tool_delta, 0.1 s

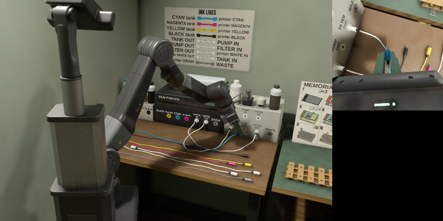R 335 645 1353, 50 86 -2, -2 -1 -100, 11. Camera 737, 0 37 93, 100 0 0

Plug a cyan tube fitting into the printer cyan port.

R465473470509500485489
